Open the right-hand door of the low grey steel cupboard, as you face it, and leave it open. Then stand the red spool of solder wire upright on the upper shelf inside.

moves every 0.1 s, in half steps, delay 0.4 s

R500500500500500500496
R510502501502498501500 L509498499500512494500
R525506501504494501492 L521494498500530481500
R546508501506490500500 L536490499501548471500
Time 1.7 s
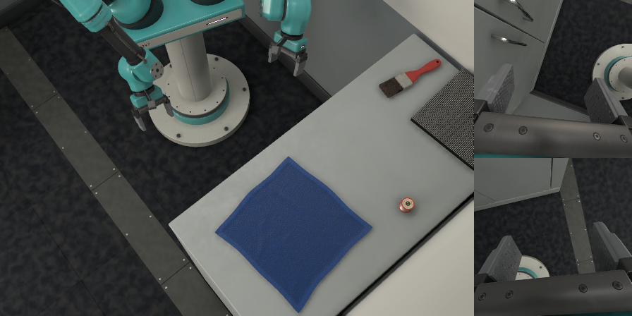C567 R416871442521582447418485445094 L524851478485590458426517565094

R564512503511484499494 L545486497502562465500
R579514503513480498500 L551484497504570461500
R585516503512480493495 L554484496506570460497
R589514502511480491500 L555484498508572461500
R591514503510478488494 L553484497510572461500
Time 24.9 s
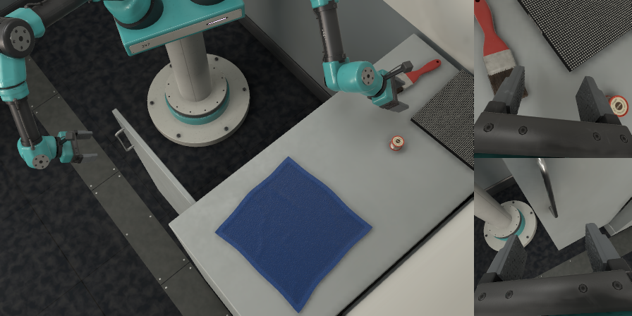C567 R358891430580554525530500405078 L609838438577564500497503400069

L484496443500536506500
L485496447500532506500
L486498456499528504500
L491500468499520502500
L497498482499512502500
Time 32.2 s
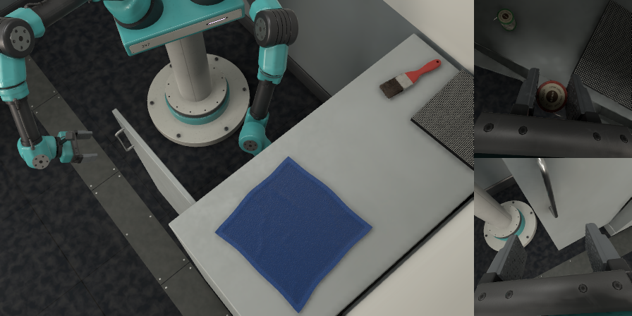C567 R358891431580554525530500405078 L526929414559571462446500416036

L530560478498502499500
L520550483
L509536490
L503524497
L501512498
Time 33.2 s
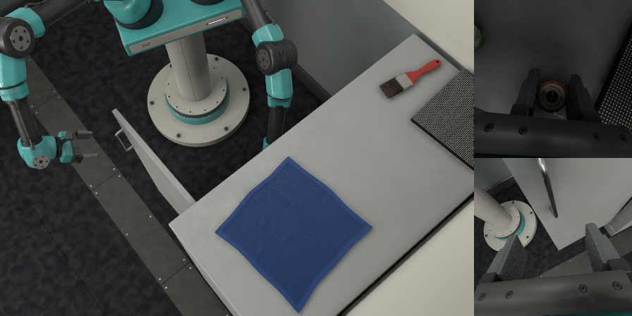C567 R358891430580554525530500405078 L543957402559570461445500416036

L498498499500500500500
L500500500
L498498499
L492484506
L481466513
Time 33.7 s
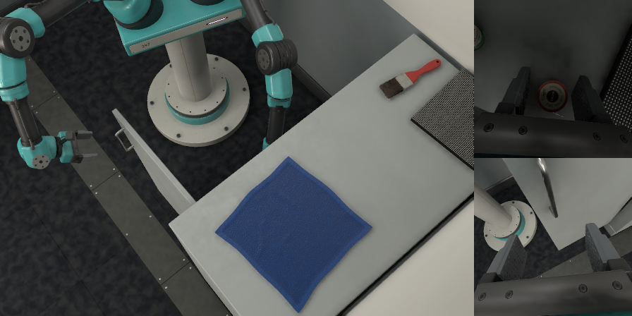C567 R358891430580554525530500405078 L543957402559571461445500416056

L469450520
L456442526500500500503
L444438531
L437440535500500500508
L432440538
L432438538502498501508
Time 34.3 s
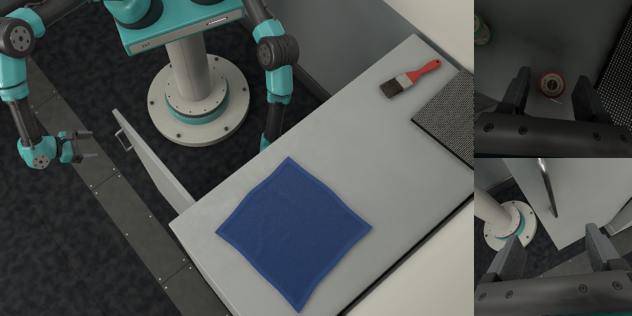C567 R358891430580554525530500405078 L539950404559571461445500416056

L438432538
L448426534500500500508
L461426530
L474432523502500501504
L485448516
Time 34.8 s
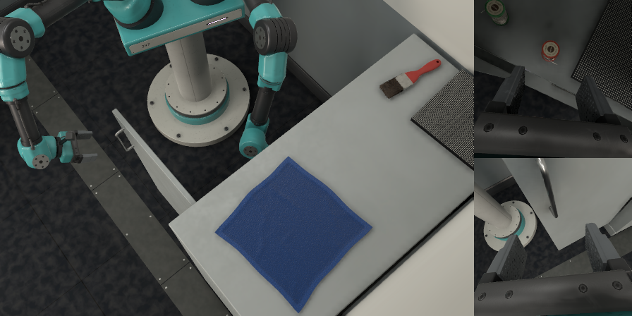C567 R358891430580554525530500405078 L522934414559571461445500417072

L489464509
L496482505
hold
hold
hold
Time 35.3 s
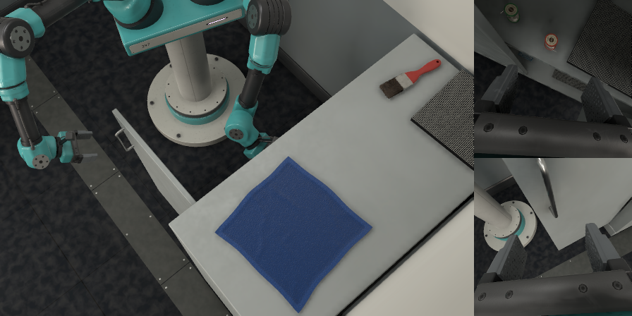C567 R358891431580554525530500405078 L513916421559571461445500417084

hold
hold
hold
hold
hold
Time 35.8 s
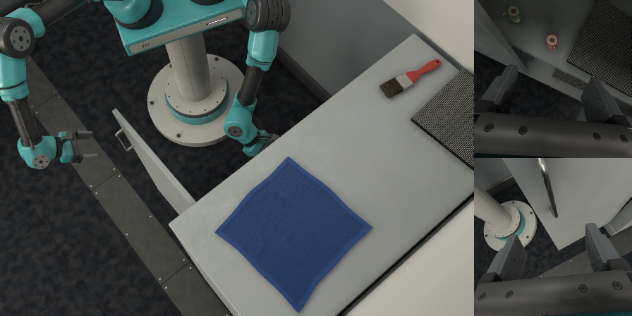C567 R358891430580554525530500405078 L512913422559571461445500417084

hold
hold
hold
hold
hold
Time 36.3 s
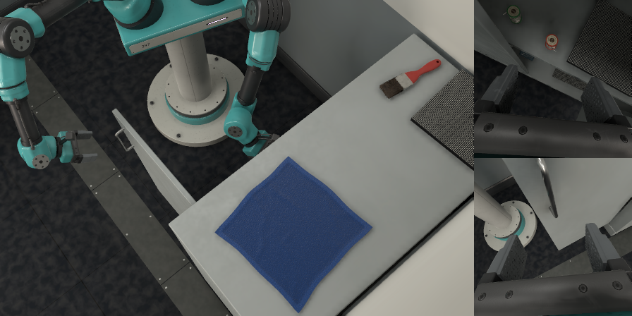C567 R358891430580554525530500405078 L512913422559571461445500417084

done
